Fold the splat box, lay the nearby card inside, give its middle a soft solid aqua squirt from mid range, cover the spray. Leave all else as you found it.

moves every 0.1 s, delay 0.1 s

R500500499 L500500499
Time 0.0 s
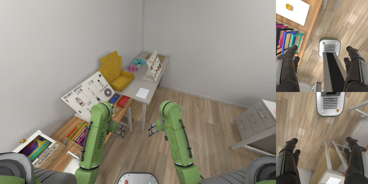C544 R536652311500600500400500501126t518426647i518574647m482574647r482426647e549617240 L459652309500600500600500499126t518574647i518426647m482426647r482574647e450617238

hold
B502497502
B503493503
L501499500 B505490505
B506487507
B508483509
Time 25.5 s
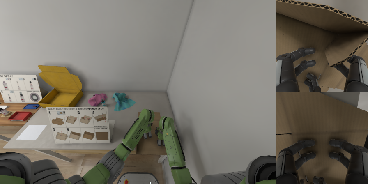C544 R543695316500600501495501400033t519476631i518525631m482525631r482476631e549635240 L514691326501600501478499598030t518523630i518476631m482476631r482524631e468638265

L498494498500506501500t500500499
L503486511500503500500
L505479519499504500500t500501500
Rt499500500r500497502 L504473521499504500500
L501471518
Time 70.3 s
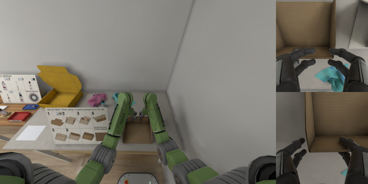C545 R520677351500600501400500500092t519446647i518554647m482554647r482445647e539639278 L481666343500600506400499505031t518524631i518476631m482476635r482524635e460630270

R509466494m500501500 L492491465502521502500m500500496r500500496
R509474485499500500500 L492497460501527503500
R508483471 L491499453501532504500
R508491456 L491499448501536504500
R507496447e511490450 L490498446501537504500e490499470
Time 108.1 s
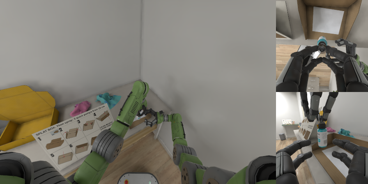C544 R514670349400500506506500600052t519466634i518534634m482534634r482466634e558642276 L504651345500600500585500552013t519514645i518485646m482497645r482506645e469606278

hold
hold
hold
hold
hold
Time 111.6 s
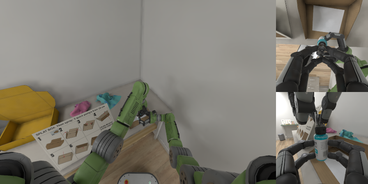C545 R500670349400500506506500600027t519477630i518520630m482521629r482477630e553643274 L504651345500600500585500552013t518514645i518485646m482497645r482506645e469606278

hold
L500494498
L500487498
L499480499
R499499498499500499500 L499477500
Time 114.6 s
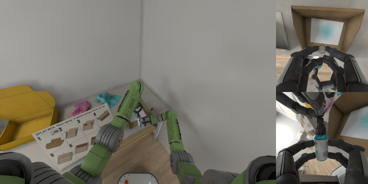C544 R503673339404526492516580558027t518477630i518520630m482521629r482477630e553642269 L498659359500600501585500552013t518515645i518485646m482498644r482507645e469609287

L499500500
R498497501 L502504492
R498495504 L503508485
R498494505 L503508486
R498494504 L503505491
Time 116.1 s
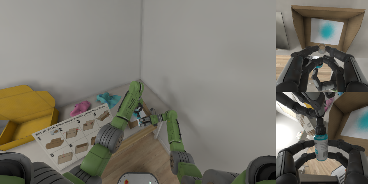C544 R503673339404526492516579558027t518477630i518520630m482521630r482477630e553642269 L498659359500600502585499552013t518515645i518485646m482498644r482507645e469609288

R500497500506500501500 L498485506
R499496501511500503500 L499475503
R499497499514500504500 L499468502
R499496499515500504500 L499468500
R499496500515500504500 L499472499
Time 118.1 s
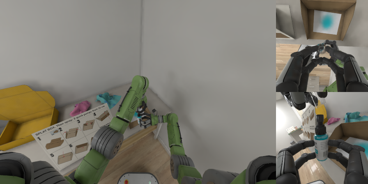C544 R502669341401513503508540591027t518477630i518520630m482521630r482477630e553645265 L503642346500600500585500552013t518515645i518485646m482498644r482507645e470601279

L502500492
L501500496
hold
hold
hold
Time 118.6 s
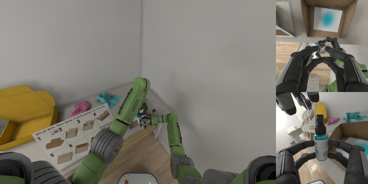C544 R502669341401513503508540591027t518477630i518520630m482521630r482477630e553645265 L504642343500600500585500552013t518515645i518485646m482498644r482507645e470602278

L499504499
L498508499
R499500501504500501500 L498508501
R498501503508500502500 L498504503
R497501505510500503500 L498501503
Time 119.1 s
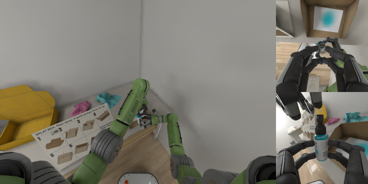C544 R502669342401513503508538592027t518477630i518520630m482521630r482477630e553645265 L504645344500600500585500552013t518515645i518485646m482498644r482507645e470603278

R497501507511500503500 L498500502
R497501509514500504500 L499500501
R497501510517500504500
R496499510517500504500 L500501499
R496499509516500504500 L500501498
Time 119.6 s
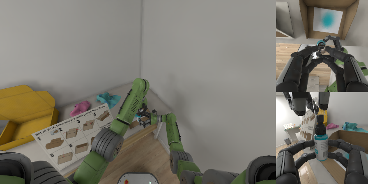C545 R501670346400505505505517598027t518477630i518520630m482521630r482477630e553644270 L504646345500600500585500552013t518514645i518485646m482498644r482507645e470603279

R497499506511500502500
R499499503506500501500 L499500498
hold
R499499499501501500500
hold
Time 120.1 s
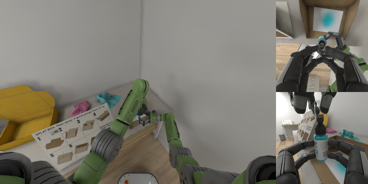C545 R500670349400500505505500600027t518477630i518520630m482521630r482477630e553642274 L504646345500600500585500552013t518515645i518485646m482498644r482507645e470604278

hold
L499506498
L498512498
L500511499
L502505500
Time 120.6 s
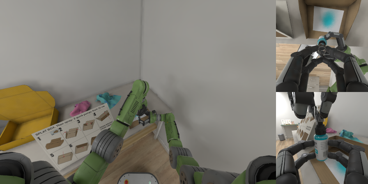C545 R500669349400500506506500600027t518477630i518520630m482521630r482477630e553643274 L504649345500600500586500552013t518515645i518485646m482498644r482507645e469605278

L501501500
L499501500
L499501498
L500501495
L500504496
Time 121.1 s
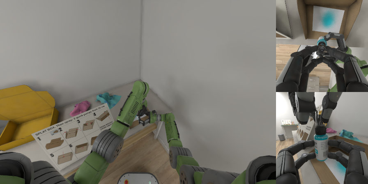C545 R500670349400500506506500600027t518477630i518520630m482521630r482477630e553643274 L504650345500600500585500552013t518514645i518485646m482498644r482507645e469606278

L499506499
L499509500
L499510499
L499509498t501469481i500546467
L499507498
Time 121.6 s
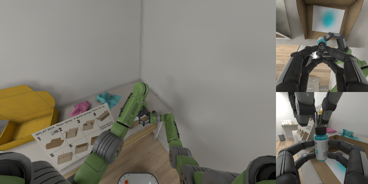C545 R500671349400500505505501600027t518477630i518520630m482521630r482478630e553643274 L504652345500600501585500552013t518514645i518485646m482498644r482507645e469608278

hold
hold
R499494500 L499501498
Rt500515493i500476485m500476486r500525486 L499498498
Rt500505498i500491497m500491497r500510497 L499498499
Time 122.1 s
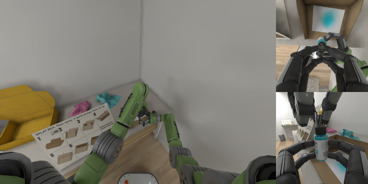C545 R500670349400500505505501600027t518477630i518520630m482521630r482477630e553643274 L504652345500600501585500552013t519514644i518485646m482498644r482507645e469608278

R500497499t500499500i500500501m500500501r500500501
Ri500501500m500501500r500499500
Rt500498499i500501499m500502499r500498499
Rt500498499i500502499m500502499r500498499
Rt500494501i500506500m500506500r500495500
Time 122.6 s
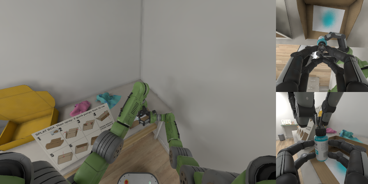C545 R500669349400500506506500600031t518475629i518522630m482523630r482476630e553643274 L504651345500600500585500552013t519514645i518485646m482498644r482507645e469607278

Rt500491503i500513503m500511503r500490504
Rt500492504i500510503m500510504
Rt500496503r500495502
Ri500502501
R500500499
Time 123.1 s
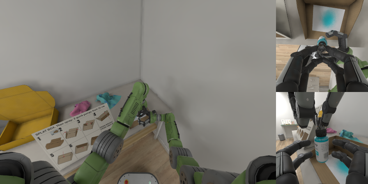C545 R500669349400500506506500600052t518465633i518534633m482534633r482466634e553643274 L504651345500600500585500552013t519514645i518485646m482498644r482507645e469607278

hold
hold
R502499499 L499498499
R511499498 L495495502
R521499498 L490491507
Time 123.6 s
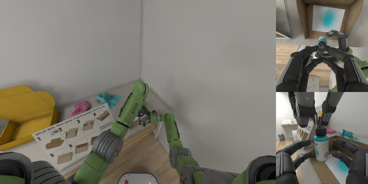C545 R500670349400500506506500600053t518466634i518534634m482534634r482466634e553643274 L504651345500600500586500552013t519514645i518485646m482498644r482507645e469607278

R526499498 L484488511t499469482i501546467
R527499498 L480487515500498500500i501546467
R526499498 L471486522500495500500i501546466
R525499496 L462484529500492500500i502546466
R518498485 L457486531500492500500i502546466
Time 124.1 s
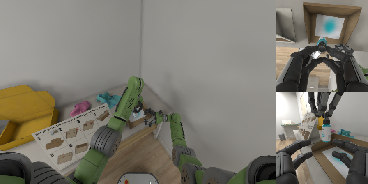C544 R513669349400500506506500600053t518466634i518534634m482534634r482466634e558642275 L495646352500600500584500555013t518514645i518485646m482498644r482507645e467603283

R511497474 L455490531501492500500i502546466
R508495467 L454494530501493500500i502546466
R508495466 L453497528501493500500i502546466
R508495466 L451499525501494501500i502546466
R508496470 L449501522501494501500i502546466
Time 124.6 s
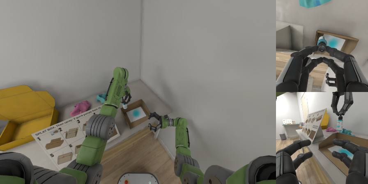C545 R521668337400501506506500600053t518466634i518534634m482534634r482466634e558645263 L472642369501600499575500566013t518514645i518485646m482498644r482507645e459597295

R504497481 L449501516501495500500i502546466
R501499492 L449502509501495500500i502546466
R499499498 L447503504501495501500i502546466
L446503500501496501500i502546466
L445503498501496500500i502546466
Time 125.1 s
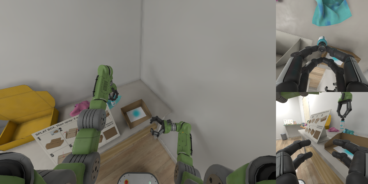C545 R523667329400500506506500600053t518466634i518534634m482534634r482466634e556647256 L446643377500600499569500573013t518514645i518485646m482498644r482507645e448595301

L446504498501496500500i501546466
L450510499500496501500i501546466e477497503
Re501496502 L455517500500497501500i501546466e479501505
Re501501502 L458521501500497500500i501546466e489502503
Re500502501 L458522501501497500500i501546466e479507506
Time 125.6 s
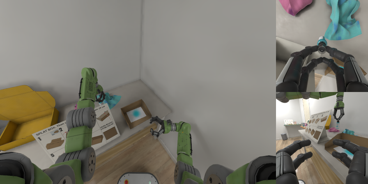C544 R523668329400500506506500600053t518466634i518534634m482534634r482466634e557647257 L419649377500600499564500577013t518514645i518485646m482498644r482507645e436596303

L458522500501497501500i501546466
L459521500501497501500i501546466
L464522500501497501500i501546466
L470521500501498500500i501546466
L483521500i501546466
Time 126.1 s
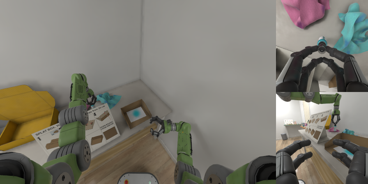C545 R523667329400500506506500600053t518466634i518534634m482534634r482466634e557646256 L397660378500600499559500581013t518514645i518485646m482498644r482507645e425597306

L494519500i501546466
L501514499i501546466
L502508499t500475487i501537477m500533476r500465476
L502504499t500491497i501514495m500513494r500486494
Lt500501500i500500501m500501500r500500501
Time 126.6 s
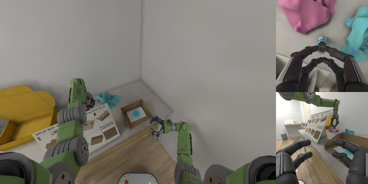C545 R523667328400500506506500600053t518466634i518534634m482534634r482466634e557646256 L392669378501600500559500581013t518514645i518485646m482498645r482507645e422600307

Li500499500m500500499r500501500
Lt500501499i500499499m500499499r500501499
Lt500501499i500499499m500499499r500501499
Lt500505500i500495500m500494500r500506500
Lt500514501i500488500m500481501r500517500
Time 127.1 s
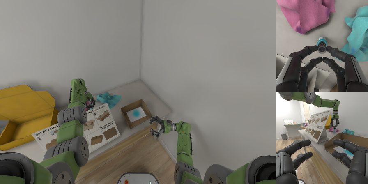C545 R523667329400500506506500600053t518466634i518534634m482534634r482466634e557646256 L393670378500600500559500581019t518518645i518482646m482495645r482509646e422600307

Li500490500m500480501r500517500
Lt501506501i500495500m500484501r500512500
Lt501499501
hold
Lt500498500
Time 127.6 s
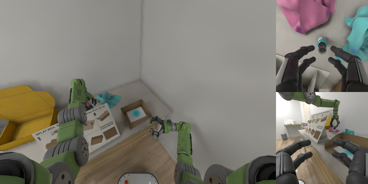C545 R523667329400500506506500600053t518466634i518534634m482534634r482466634e557646256 L393670378500600500559500581041t519530647i518472646m482474646r482527646e422600307

hold
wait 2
L501497498
L501486498
L502473498
L508467498
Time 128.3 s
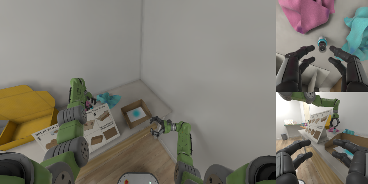C545 R523667329400500506506500600053t518466634i518534634m482534634r482466634e557646256 L393666378500600500559500581039t519528647i518473646m482473646r482527646e423600307

L517470498
L531474498
L542478498
L548480497
L548480497
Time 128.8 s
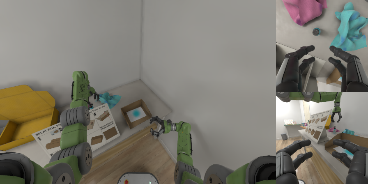C545 R523667329400500506506500600053t518466634i518534634m482534634r482466634e557646256 L406652378500600501559499581039t519528647i518473646m482473646r482527646e429597304

L545481497
L539483497
L527489498
L515494499
L506497499
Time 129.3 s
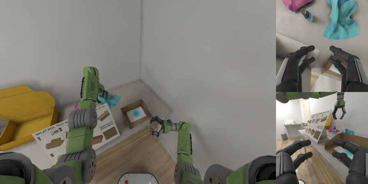C544 R523667329400500506506500600053t518466634i518534634m482534634r482466634e556646257 L425645377500600501559500581039t519528647i518473646m482473646r482527646e438596302

hold
hold
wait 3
R501499499
L501500499
R501499499
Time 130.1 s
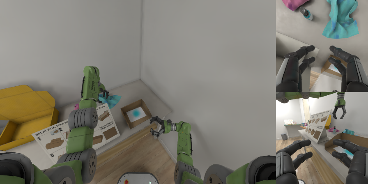C545 R523667329400500506506500600053t518466634i518534634m482534634r482466634e556646256 L426644377500600500559500581039t519528647i518473646m482473646r482527646e439595302

hold
hold
hold
L500499498
hold
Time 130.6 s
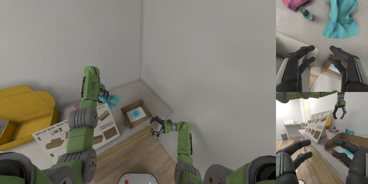C545 R523667329400500506506500600053t518466634i518534634m482534634r482466634e557646256 L426644377500600500559500581039t519528647i518473646m482473646r482527646e439596302

hold
hold
hold
